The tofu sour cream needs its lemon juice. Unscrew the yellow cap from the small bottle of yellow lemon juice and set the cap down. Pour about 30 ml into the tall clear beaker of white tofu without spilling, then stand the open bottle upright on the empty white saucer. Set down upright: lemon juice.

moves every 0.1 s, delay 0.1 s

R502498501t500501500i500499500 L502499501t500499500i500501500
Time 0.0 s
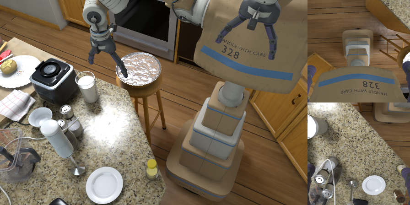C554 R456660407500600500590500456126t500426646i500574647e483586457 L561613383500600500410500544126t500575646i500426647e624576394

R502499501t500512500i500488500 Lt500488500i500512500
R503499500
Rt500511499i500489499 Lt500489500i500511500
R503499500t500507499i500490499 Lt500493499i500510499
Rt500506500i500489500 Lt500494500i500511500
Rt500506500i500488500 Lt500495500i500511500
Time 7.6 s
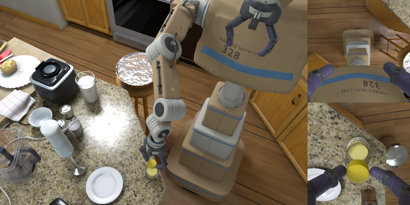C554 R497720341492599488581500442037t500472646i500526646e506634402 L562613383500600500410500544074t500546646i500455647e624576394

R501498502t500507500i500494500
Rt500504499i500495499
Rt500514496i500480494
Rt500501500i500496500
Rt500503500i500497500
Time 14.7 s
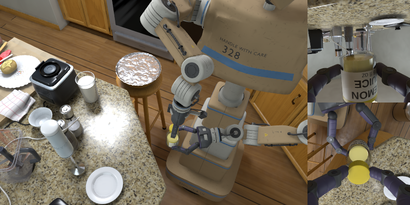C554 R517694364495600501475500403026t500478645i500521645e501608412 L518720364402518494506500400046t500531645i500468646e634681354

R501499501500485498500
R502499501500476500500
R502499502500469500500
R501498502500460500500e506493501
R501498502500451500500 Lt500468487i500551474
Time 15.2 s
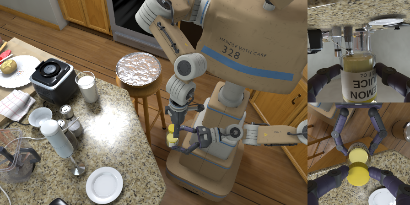C554 R517694364500600500509500400025t500479645i500520645e499607413 L518720364402518493507500400046t500530645i500468646e634681354

R501499502500447500500
R501499502500447499500e507491502 L501498501500501500500
R500498501500447499500e504495501
R500498501500447500500
R500499501499448500500e500501499
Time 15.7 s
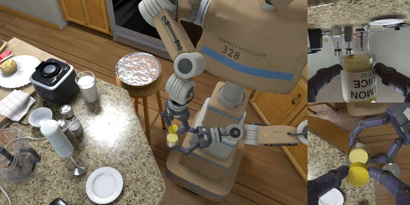C554 R517694365500600501586500450025t500478645i500520645e501602415 L518720364402518493507501400046t500530645i500468646e634681354

R500499501499447500500e499503499
R500499501500448500500 Le497497499
R500499501500448500500e501502498
R500498500500448500500
R500499500500448500500e501504497
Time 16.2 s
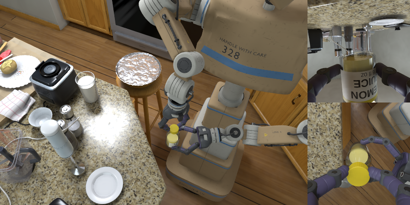C554 R516693365500600500590500544025t500479645i500520645e501601415 L518720364402518494507501400046t500531645i500468646e634681354

R500499500500448500500e499506496
R500499500500449500500
R501499500500447500500e503502497
R502499500500448500500e502504497
R501499500500447500500
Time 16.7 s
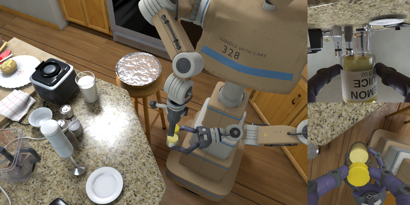C554 R516693364500600500514500599025t500479645i500520645e501601415 L518720364402518494506501400046t500530645i500468646e634681354

R501499500500448500500e502502497
R502499500500448500500e499505497
R502499500500448500500 L501498501
R502499501500447500500e501503498
R502499501500448500500
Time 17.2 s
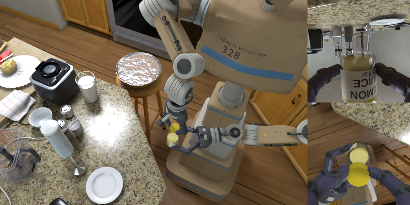C554 R516693363500600500425500566025t500479645i500520645e502601415 L518720364402518494506500400046t500530645i500468646e634681354

R502499501500448500500e501502498
R502499502500449500500
R502499502500462500500
R502499502500477500500
R501497501500489500500
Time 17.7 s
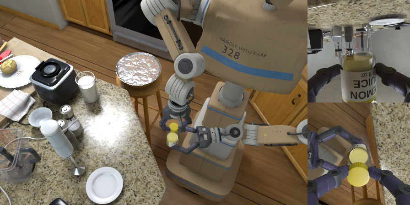C554 R516693363500600500402500483025t500479645i500520645e503601415 L518720364402518494506500400046t500530645i500468646e634680354

R501495501
hold
R501498502500500500500
hold
hold
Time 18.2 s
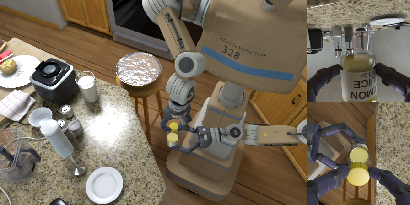C554 R517692363500600500404500473025t500479645i500520645e504600415 L518720364402518494506500400046t500530645i500468646e634680354

R501495501
R500492501500501500500
R497490502500505500500
R492488502500512500500
R485488502499522500500
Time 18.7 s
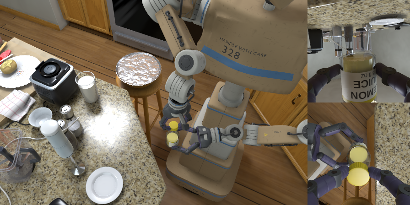C554 R516690363500600501403500476025t500479645i500520645e504599416 L518720364402518494506500400046t500530645i500468646e634680354

R478490503500531500500e486509502 Lt500468488i500550473
R472495504500540500500
R468501504500547500500
R471507503500550501500
R475514503500550501500
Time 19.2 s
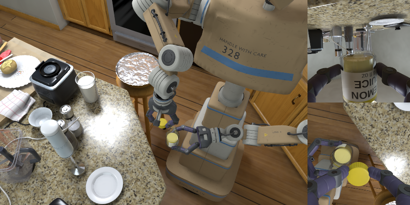C554 R503687364501600500407501538025t500479645i500520645e496602419 L518720364402518494506500400046t500531645i500469646e634680354

R481521503500550501500e488520496
R486527503500550500500e489523495
R489531502500549500500
R490533502500550501500
R490533502500551501500
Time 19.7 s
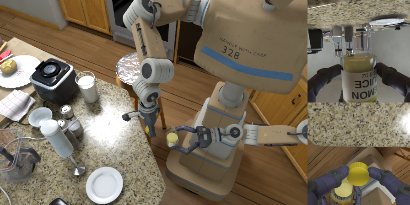C554 R492700365501600500475500597025t500479645i500520645e488613418 L518720364402518494506500400046t500531645i500469646e634681354

R491532502500549501500
R490534502499550501500
R490533502499550501500
R491532502499550500500
R491533502500550500500
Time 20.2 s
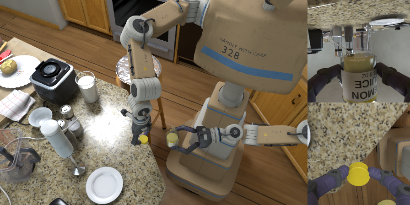C554 R486718365500600500564500577025t500479645i500520645e484630416 L518720364402518494506500400046t500531645i500469646e634680354

R491534502500547500500
R492533502499543501500
R494530502499533501500
R497528501500523500500
R499524501500513500500
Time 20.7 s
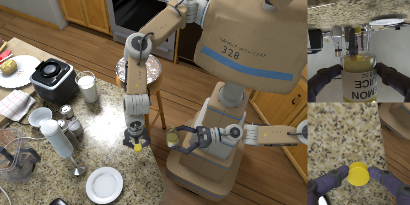C554 R480737366500600500600500505025t500479645i500520645e484645415 L518720364402518494506500400046t500531645i500469646e634680354

R501520501499506501500
R502514502
R502508502
R502504502
R501501501
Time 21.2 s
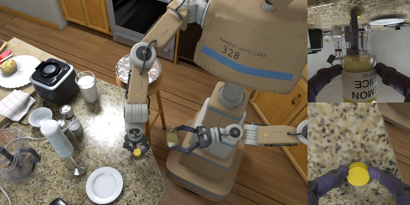C554 R480748366500600500600500492025t500479645i500520645e488653413 L518720364402518494506500400046t500531645i500469646e634680354

hold
hold
R502498502
hold
R502499502t500524490i500465481
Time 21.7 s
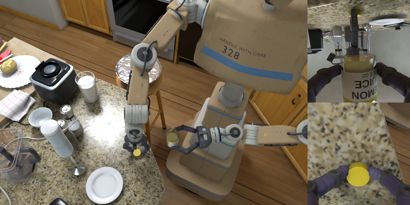C554 R479749366500600500600500493025t500479645i500520645e488654413 L518720364402518494506500400046t500531645i500469646e634680354

Rt500508498i500487496
Rt500499500i500501500
Rt500497500i500503500
Rt500496500i500504500
hold
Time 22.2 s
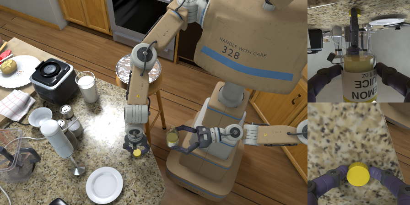C554 R480749366500600500600500493031t500476645i500523646e488654413 L518720364402518494506500400046t500531645i500469646e634680354

hold
Rt500499500i500502500
R502497502t500494500i500507500
R502494502t500482501i500519501
R502489502t500482501i500518501
R503484503500503500500t500487500
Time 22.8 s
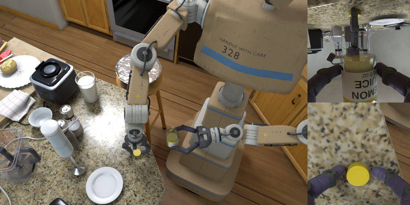C554 R480748365500600500600500493047t500467646i500531646e488653413 L518720364402518494506500400046t500531645i500469646e634680354

R504480504500507500500i500506500
R505476504500515500500i500503500
R507475505500523500500e494484501
R511477507501532499500e495482502
R513479508501540499500e496481501
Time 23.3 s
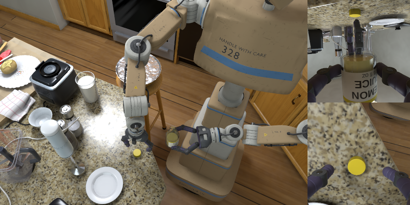C554 R481738366500600499596500471073t500454646i500544647e483647416 L518720364402518494506500400046t500531645i500469646e634680354

R514483508502546498500e499483501
R514484509502548497500e497488502
R514485510502548495500e494493506
R514485509502546492500e490494508
R513487509502543488500e487500513
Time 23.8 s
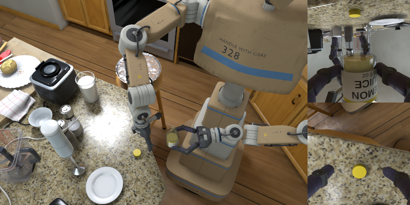C554 R488729370505600500543498410074t500454646i500545647e479639420 L518720364402518494506500400046t500531645i500469646e634680354

R513487510501541485500e481508522
R512485509498538482500e476510533
R512488510496535480500e475514541
R512488510494532480500e477519548
R512488509492530481500
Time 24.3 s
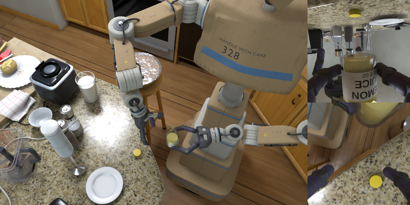C554 R495723374530595487469497405074t500454646i500545647e468642435 L518720364402518494506500400046t500531645i500469646e634680354

R512488509489528482500
R513488509487527483500
R513488510486525485500
R513489509485522486500
R513489509484520487500
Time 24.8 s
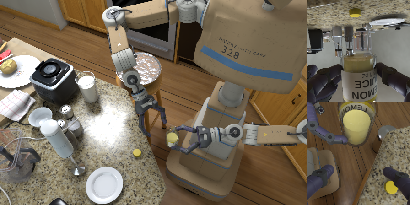C554 R501717378541577451425498434074t500454646i500545647e460651465 L518720365402518494506500400046t500531645i500469646e634680354

R513489508483518489500
R513489508482517490500
R513490508483514492500
R512490508483512493500
R510491507483510494500
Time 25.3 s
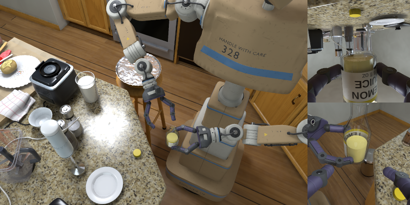C554 R507711382533550420408499461074t500454646i500545647e461654485 L518720364402518494506500400046t500531645i500469646e634680354

R508493506486508495500
R507495505489507497500
R506496503492505498500
R505497502494503499500
hold
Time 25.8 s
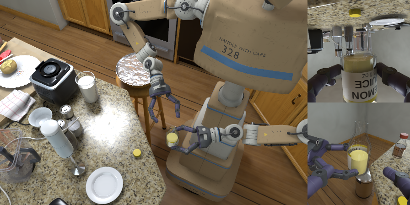C554 R511707384524529407403501475074t500454646i500545647e464660488 L518720364402518494506500400046t500531645i500469646e634680354

hold
hold
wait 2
R502498500
hold
hold
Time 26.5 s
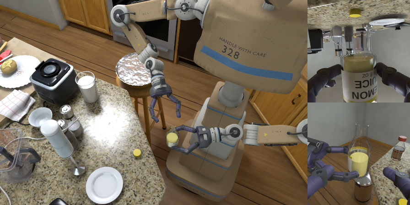C554 R511706384523526406403500476074t500454646i500545647e464662488 L518720364402518494506500400046t500531645i500469646e634680354

hold
R503500496
R504501490
R504503482
R505504476t500505500i500495500
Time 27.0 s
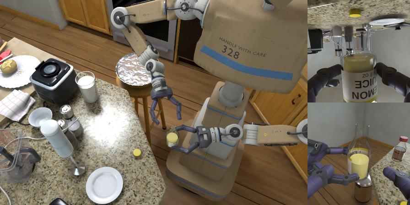C554 R512707381523526406403500476074t500454646i500545647e464663486 L518720364402518494506500400046t500531645i500469646e634680354

R506505473e502514475
R506505474t500505500e502512475
R506504480t500503500i500496500e503510480
R506503486t500510499i500485498e503508485
R504501492t500504500i500494499
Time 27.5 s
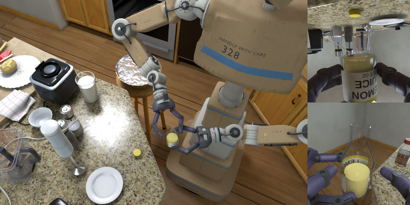C554 R514710368524526406403500476063t500460646i500539647e466670475 L518720364402518494506500400046t500531645i500469646e634680354

R503500496t500499500i500502500
Rt500495501
Ri500506501
hold
Rt500512500i500488500
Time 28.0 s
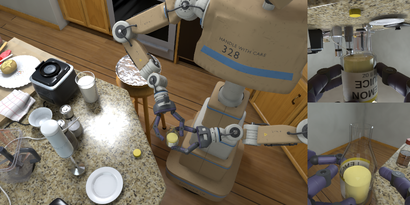C554 R515711366524526406403500476062t500460646i500539647e466672472 L518720364402518494506500400046t500531645i500469646e634680354

Ri500488500
Rt500511500i500488500
Rt500507498i500488497
Rt500520493i500469489
Rt500532486i500454477
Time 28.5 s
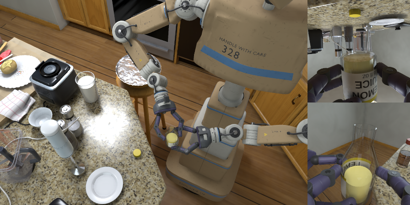C554 R515711366524526406403500476049t500467647i500532647e466672472 L518720364402518494506500400046t500531645i500469646e634680354

Rt500533486i500455477
Rt500536485i500452475
hold
hold
Lt500482495i500528491
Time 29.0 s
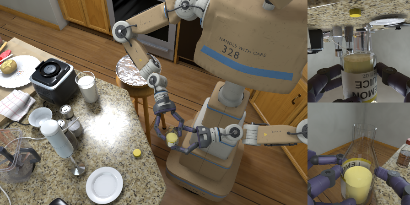C554 R515711366524526406403500476046t500468645i500531646e466672472 L518720365402518494506500400046t500531645i500469646e634680354

Lt500501500i500501500
Lt500502500i500498500
Lt500504500i500496500
Lt500508500i500492500
Lt500508500i500492500
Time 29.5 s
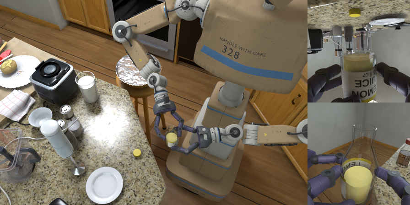C554 R515711366523526406403500476046t500469645i500531646e466672472 L518720364402518494506500400053t500535645i500465646e634680354

Lt500505500
Li500498500
L505498501t500505501i500495501
L510497501
R500498502500501500500 L518496502
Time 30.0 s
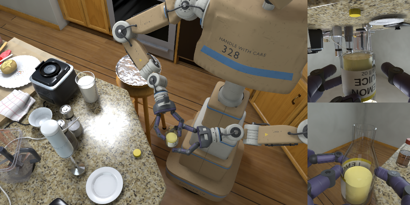C554 R515711366523526406403500476046t500469645i500531646e466672472 L520719365402518494506500400072t500545646i500456647e635680353

R497498504499503500500 L529494502t500502500i500498500
R492498507499505499500 L538492503
R486498510499508498500 L546491503e535493487
R479497514498512498500 L546490503e535492489
R473497518498515497500 L541491503
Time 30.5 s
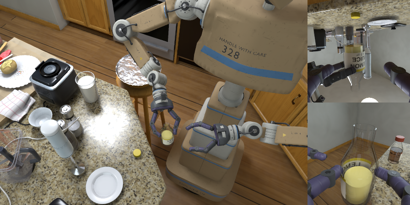C554 R509711369515525404401502486046t500469645i500531646e467672476 L538716366402518493507500400076t500547646i500454647e648678348

R469497520498518497500 L532493502
R467497520497519497500 L521496502
R466498520497519496500 L512497502
R465497521497520496500 L506498501
R465497521497520496500
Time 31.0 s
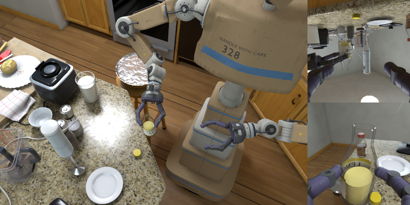C554 R488710381481520404403510522046t500469645i500531646e469674485 L550714367402518494506500400076t500547646i500454647e662676346

R466497521498519497500e505506503 L501499500
R466497521498520497500
R466497520497520496500e508511505
R465497520497520496500e512514510
R465497521498520497500e514515512
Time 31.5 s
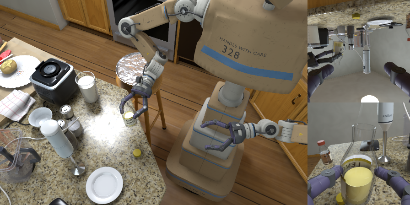C554 R470709391453519414415517550046t500469645i500531646e471676488 L550714366402518494506500400076t500547646i500454647e661676346

R465497521498520497500e515516510
R466497520497520497500e516517508
R465496520497520496500e518518507
R465496521498520496500e519519506
R465497521498520497500e521522503
